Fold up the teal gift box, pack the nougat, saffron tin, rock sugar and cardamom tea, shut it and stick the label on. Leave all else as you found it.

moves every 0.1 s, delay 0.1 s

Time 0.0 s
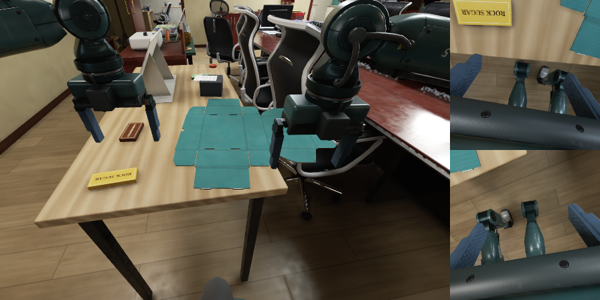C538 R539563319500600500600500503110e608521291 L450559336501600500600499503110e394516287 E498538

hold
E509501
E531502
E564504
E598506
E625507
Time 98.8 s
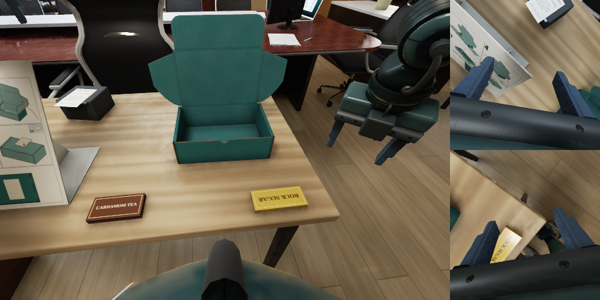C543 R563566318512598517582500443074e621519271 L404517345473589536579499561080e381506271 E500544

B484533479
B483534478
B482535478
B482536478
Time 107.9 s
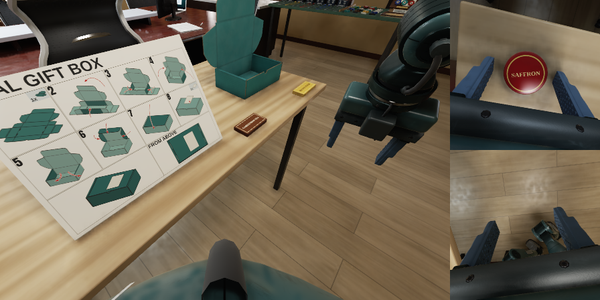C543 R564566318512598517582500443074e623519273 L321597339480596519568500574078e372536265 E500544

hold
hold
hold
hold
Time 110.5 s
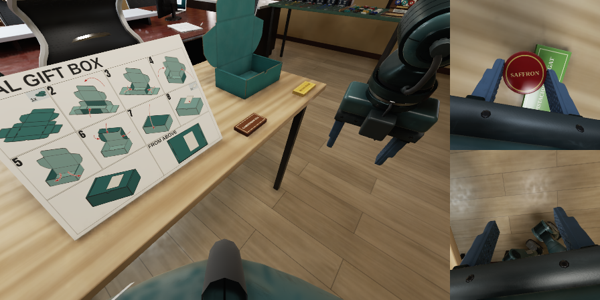C543 R563566318512598517582499443074e623519273 L365585359479596517561500579054e377529275 E500544

hold
L500500500
Le498509498
Le498514500
Le498515498
Le499513500
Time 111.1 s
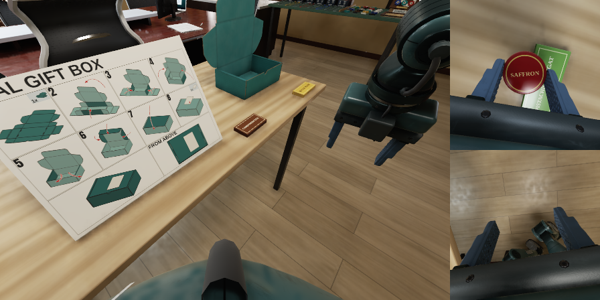C543 R564566318512598517582499443074e623520273 L365585359479596517561500579054e377534275 E500544

Le499512499
Le500512502
L501500501e500512501
L501500501e500509501
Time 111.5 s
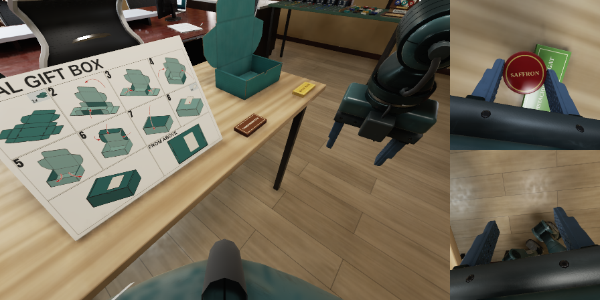C543 R564566318512598517582499443074e623520273 L364585359478596517561500579054e377538275 E500544

Le499503500
hold
hold
hold
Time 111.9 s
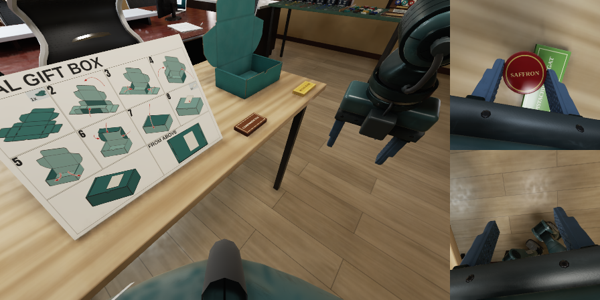C543 R563566318512598517582500443074e623519273 L365585359478596517561500579054e377539275 E500544

L505502507
L511505514
L515510519500499500500
L514514518
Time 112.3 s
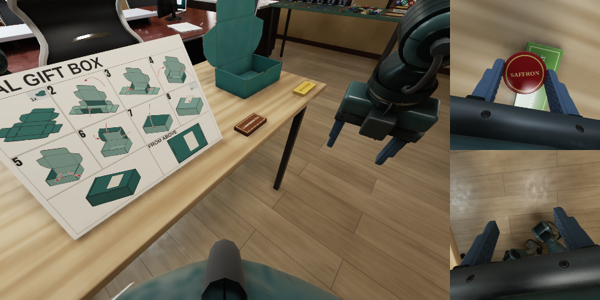C543 R563566318512598517582499443074e623519273 L368587364479596516561500579054e380540280 E500544

L509516512
L504515505501500501518
L500510501
L500504500
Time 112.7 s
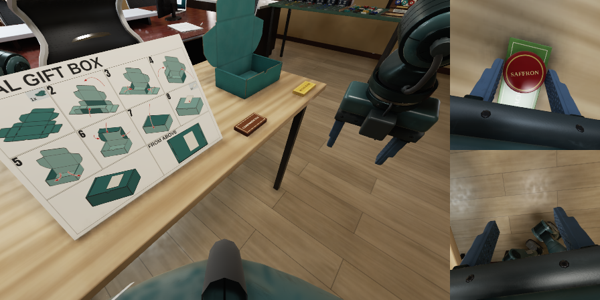C543 R564566318512598517582499443074e623519273 L371593367478596517561500580066e382542283 E500544

hold
L500501500
L500506500
L500512500
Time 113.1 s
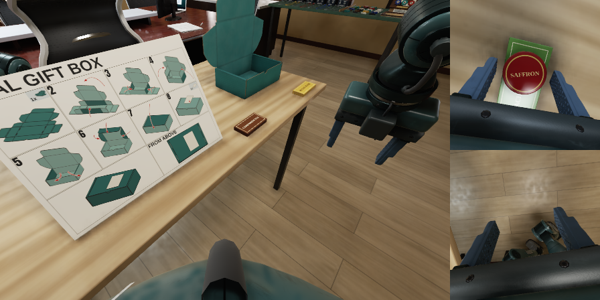C543 R563566318512598517582500443074e623519273 L371594367478596517561500580072e382543283 E500544

L500510500
L500505500
hold
hold
L500500500500500500475
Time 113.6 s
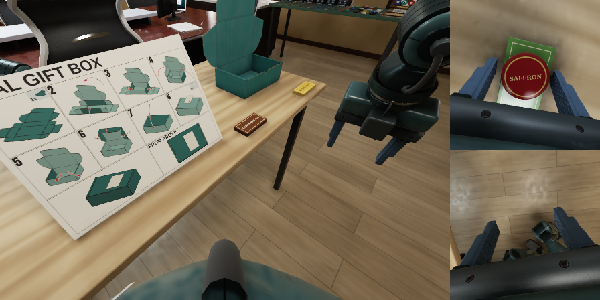C543 R564566318512598517582499443074e623519273 L371597367478596517561500580072e382544283 E500544

hold
hold
hold
hold
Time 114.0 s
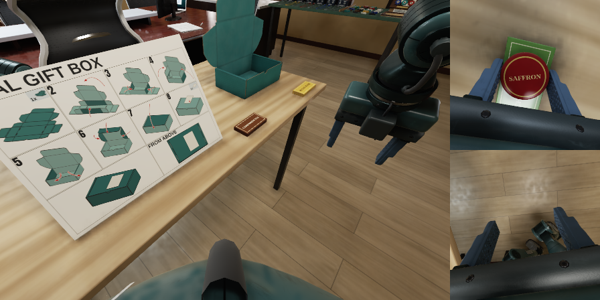C543 R564566318512598517582499443074e623519273 L371597367478596517561500580058e382544283 E500544

hold
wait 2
L499489499
L497476497
L494462493
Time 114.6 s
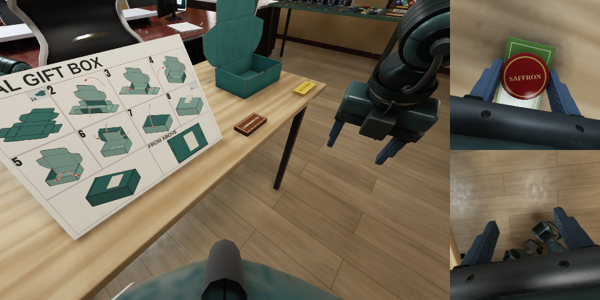C543 R564566318512598517582499443074e623519273 L370592367478596517561500580057e381542282 E500544

L491454489
L491448489
L494446491499501499500e499478496
L499445494499504500500
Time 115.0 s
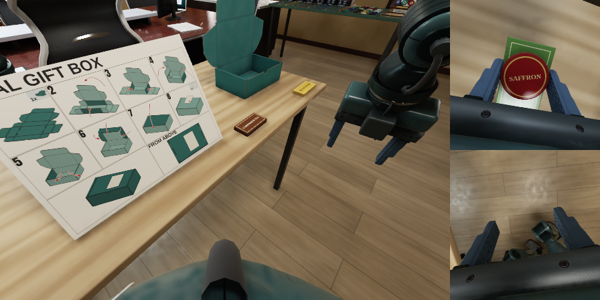C543 R564566318512598517582499443074e623520273 L367572362478596517561500579057e380535280 E500544

L505445497500507500500
L509445500500508500500
L511443501500508500500
L513444501500508500500
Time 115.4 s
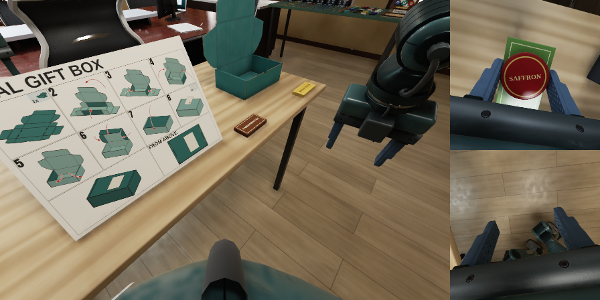C543 R564567318512598517582499443074e623520273 L370549362481596519570500572057e383527283 E500544

L515446501500509500500
L521450500500510501500
L529455498500511501500e516474508
L534464497500514500500e512480503
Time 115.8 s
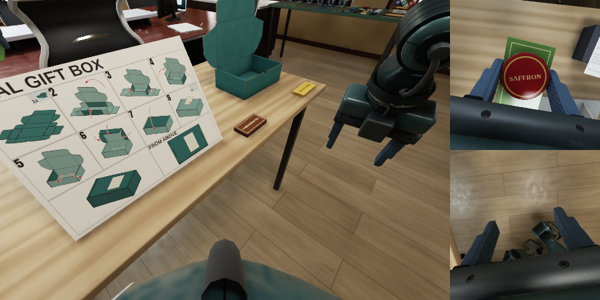C543 R564567318512598517582499443074e623520273 L379528361483596522579500561057e389516286 E500544

L537473496499518500500e509487502
L542482495500520500500e502488496
L546488494500519499500e500486492
L546491493500518499500e501486493
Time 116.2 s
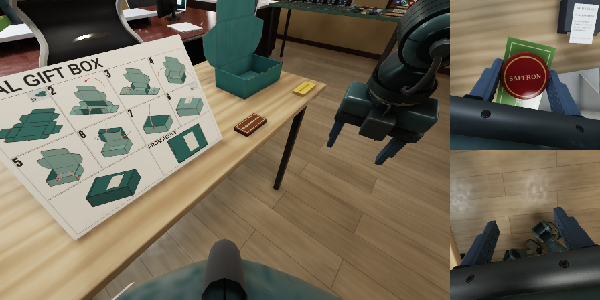C543 R564566318512598517582499443074e623520273 L396518359489596526593500537057e391510285 E500544

L543493494499517499500e504487495
L534495496499513499500e504489496
L523496497500509499500e503493498
L512498498500505500500
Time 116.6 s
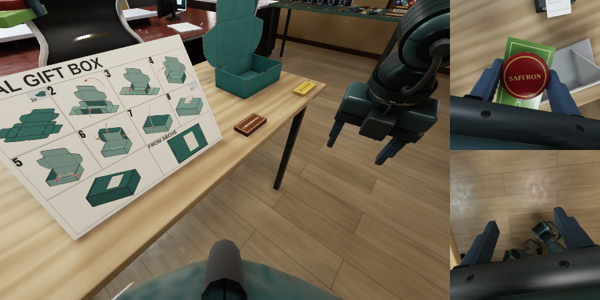C543 R563566318512598517582500443074e623519273 L411516357495596527598500518057e392505284 E500544

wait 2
L500500500
hold
B501499501
B502497502
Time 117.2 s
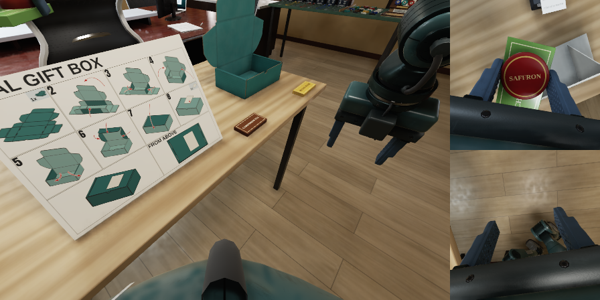C543 R564566318512598517582499443074e623519273 L412516357495596527599500517057e393505284 E500544

B503495503
B504493505
B505490507
B507488508
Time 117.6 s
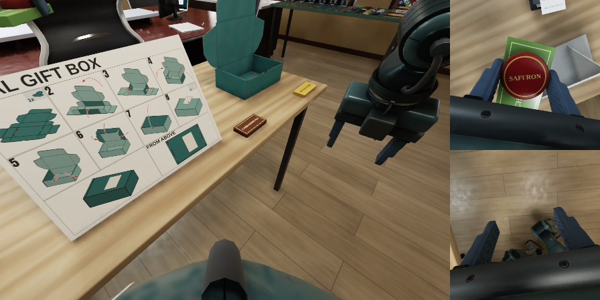C543 R564566318512598517582499443074e623519273 L412516357495596527599500517057e393505284 E500544

B508486509
B509485511
B510483513
B511481514
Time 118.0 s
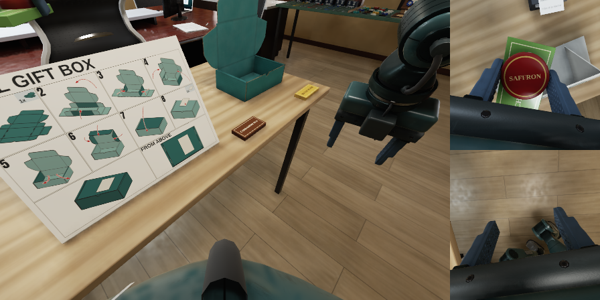C543 R564566318512598517582499443074e623519273 L412516357495596527599500517057e393505284 E500544

B513478515
B514476516
B515475517
B515474518
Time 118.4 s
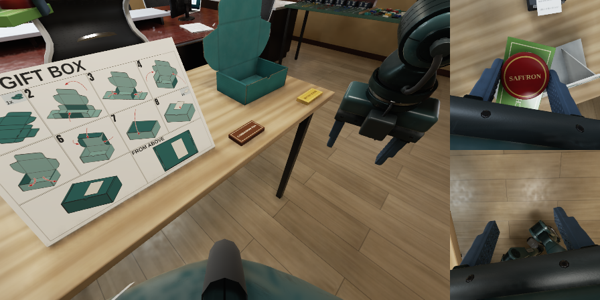C543 R563566318512598517582499443074e623519273 L412516357495596527599500517057e393505284 E500544

B516472520
B518470522
B519469522
B520467523
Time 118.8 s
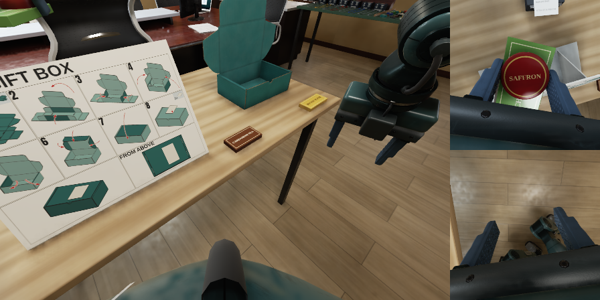C543 R564566318512598517582499443074e623519273 L412516357495596527599500517057e393505284 E500544

B520466524
B521465525
B522464525
B523463526
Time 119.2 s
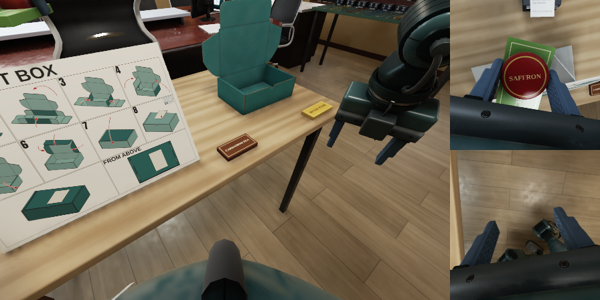C543 R564566318512598517582499443074e623519273 L412516357495596527599500517057e393505284 E500544

B522463527
B523462527
B524460528
B524460528
